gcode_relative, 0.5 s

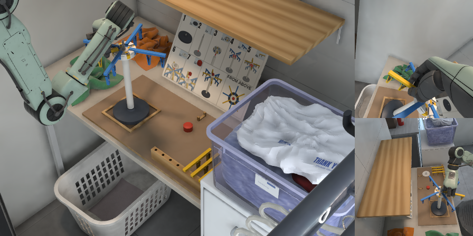R 408 266 323, -1 10 -99, -1 99 10, 6, tips 20 43 148, 30 68 150, 9 69 149, -13 51 67. Camera 22 -1264 1437, 28 68 -68, 91 -41 -3

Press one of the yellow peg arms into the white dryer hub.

G91 G1 X-0.6 Y-0.4 Z-22.5 A0.0 B0.0 C0.0 S0.0
